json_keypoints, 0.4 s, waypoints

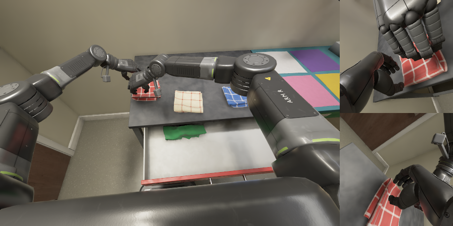R 539 107 915, 31 5 -95, -2 100 5, 35, tips 15 22 124, 21 71 125, 4 72 125, -12 72 121, -28 74 109. L 648 147 914, 29 -5 -96, -18 98 -10, 34, tips 15 -22 124, 21 -72 126, 4 -71 125, -12 -72 122, -28 -74 110. Base. Head -5 56. Camera 72 -5 1412, 54 -5 -84, -9 -100 0
{"right": {"points": [501.4, 100.3, 1029.0, 539.6, 79.2, 913.9, 538.4, 133.9, 916.5], "thumb": [15.0, 21.8, 124.0], "index": [21.1, 71.2, 125.2], "middle": [3.8, 71.9, 125.3], "ring": [-12.2, 72.3, 121.5], "little": [-27.7, 73.9, 108.9]}, "left": {"points": [613.2, 152.6, 1028.4, 642.9, 173.4, 910.8, 652.5, 120.3, 916.4], "thumb": [14.8, -22.1, 124.1], "index": [20.7, -71.6, 125.6], "middle": [3.7, -71.2, 125.2], "ring": [-12.3, -72.2, 121.8], "little": [-27.7, -74.1, 109.5]}, "base": [0.0, 0.0, 0.000], "head": [-0.087, 0.976]}

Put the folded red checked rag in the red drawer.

{"right": {"points": [520.3, 146.1, 1007.1, 565.2, 127.3, 894.1, 559.7, 181.5, 896.0], "thumb": [15.2, 21.6, 124.0], "index": [21.1, 70.8, 125.2], "middle": [4.6, 71.8, 125.2], "little": [-27.8, 73.7, 108.9]}, "left": {"points": [621.8, 164.0, 1007.8, 659.6, 182.6, 892.2, 663.3, 128.7, 897.5], "thumb": [14.9, -22.0, 124.1], "index": [20.7, -72.0, 125.6], "middle": [3.7, -71.1, 125.2], "ring": [-12.3, -72.1, 121.9], "little": [-27.6, -74.4, 109.5]}, "base": [0.1, 0.0, 0.000], "head": [-0.085, 0.976]}
